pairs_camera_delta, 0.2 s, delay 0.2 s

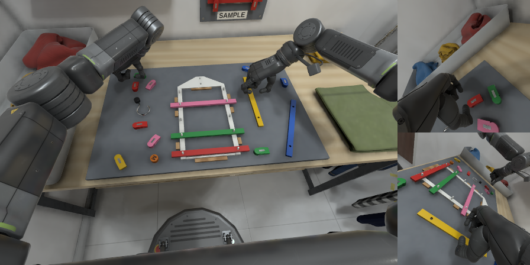R 201 -140 636, -1 52 86, -100 7 -5, 14, tips 17 26 106, 17 68 107, 6 43 74, -10 40 66, -21 39 59. L -248 -197 655, -1 52 85, 100 -5 4, 18, tips 17 -24 107, 17 -71 108, 6 -43 74, -10 -40 66, -21 -39 60. Base. Head -5 54. Camera 521, 1 -52 -86

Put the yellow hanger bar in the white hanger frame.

R: position x=+1 y=+20 z=+33 rotation rx=+0.0 ry=+0.0 rz=+0.1 grip=-1 thumb thumb_x=+0 thumb_y=+2 thumb_z=+0 index index_x=+0 index_y=-2 index_z=+0 middle middle_x=+0 middle_y=+0 middle_z=+0 ring ring_x=+0 ring_y=+0 ring_z=+0 little little_x=+0 little_y=+0 little_z=+0 | L: position x=+0 y=+0 z=+0 rotation rx=+0.0 ry=+0.0 rz=+0.1 grip=-1 thumb thumb_x=+0 thumb_y=+0 thumb_z=+0 index index_x=+0 index_y=+1 index_z=+0 middle middle_x=+0 middle_y=+0 middle_z=+0 ring ring_x=+0 ring_y=+0 ring_z=+0 little little_x=+0 little_y=+0 little_z=+0 | head pan=+0.0 tilt=-0.1
